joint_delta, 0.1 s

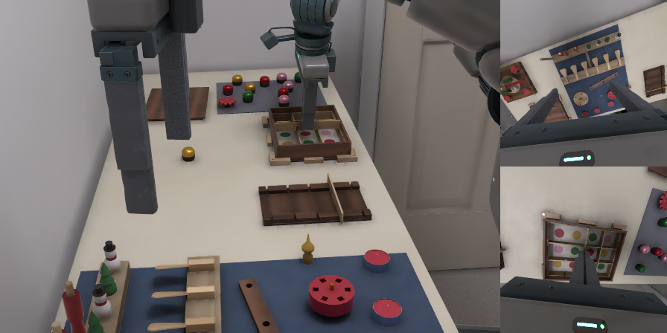R joints 137 39 -122 125 115 -81 62, 466 -236 42, 3 -16 -99, 17 -97 16, 2. L joints 151 36 -138 63 132 -108 13, 583 430 303, 0 0 -100, 0 -100 0, 128. Torso joints 391. Base. Camera 438 910 563, 11 -87 -48, -99 -12 -3

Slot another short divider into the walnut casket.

R494527506499509516482498 L500500500499500500499500 B500500500
